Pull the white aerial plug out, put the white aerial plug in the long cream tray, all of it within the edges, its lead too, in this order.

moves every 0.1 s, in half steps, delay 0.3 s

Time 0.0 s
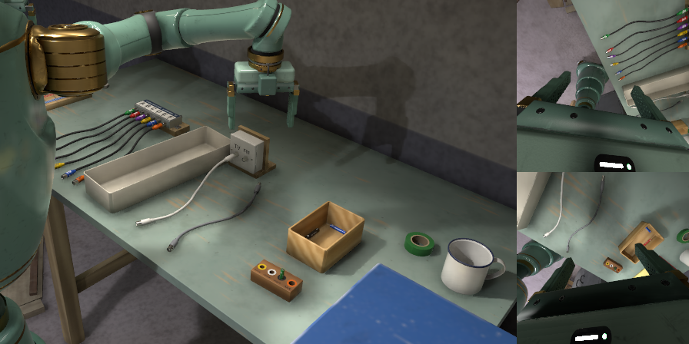C532 R510633498500600501598500518110e449599530 L363620554500600500599500516110e306573511

hold
R497502504502502499500
R496508509503506498494
R491516521506514499500
R484524534511522499494 L499498498
R480532543514528497500e462540498
R480536550516530496495e456542495
R479536553518532495500e452544492
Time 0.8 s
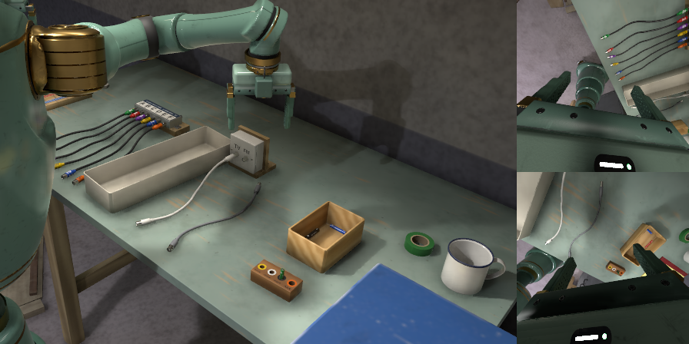C532 R508637502501600505600498508098e446603530 L363620554500600500599500516110e306573511

R478536551518532495494e448548488
R480536550516532496500e451554482
R481536552516532496495e448556476
R481536552518532495500e449566466
R481536552518532495494e454580450
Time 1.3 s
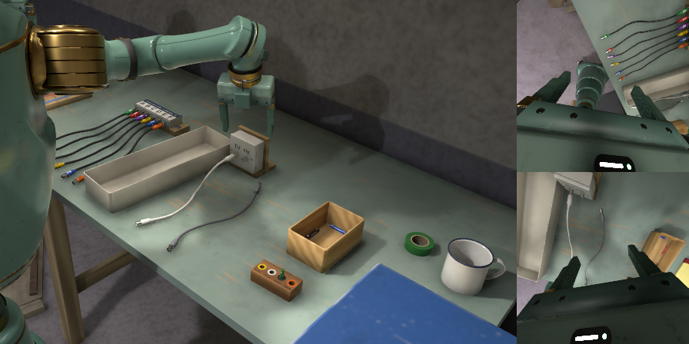C532 R503647516509598518597495477087e433616527 L363619554500600500599500516110e306573511

R480536550518532495500e462588436
R480538550518532495494e466586430
R479542553518530495500e466572430
R476550559516528496496
R472554561514522497500
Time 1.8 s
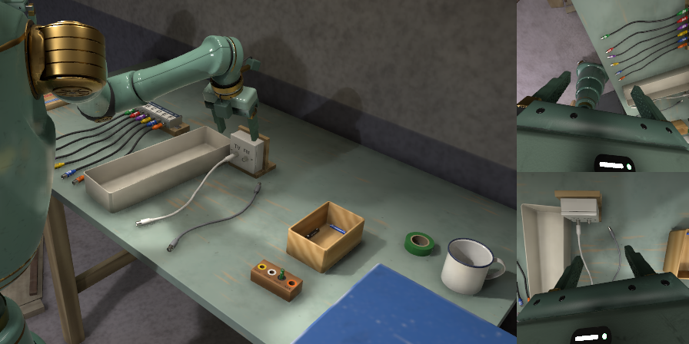C532 R498657531521594528586496448070e421637514 L363620554500600499599500516110e306573511

R473554558510514497500
R481546547505508497500
R486532533
R492518518
hold
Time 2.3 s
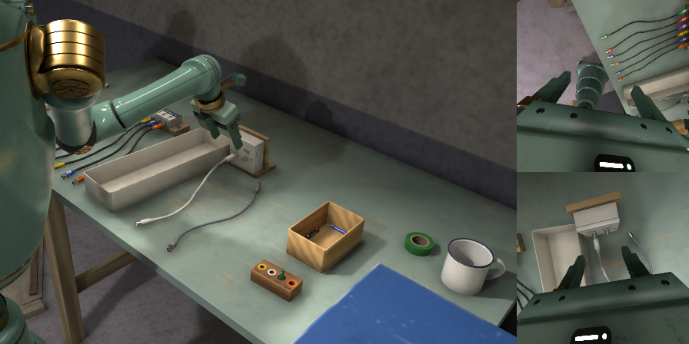C532 R491670546528591532575500434066e412645502 L363620554500600500599500516110e306573511

hold
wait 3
R502498499
hold
hold
R500500500500500500472
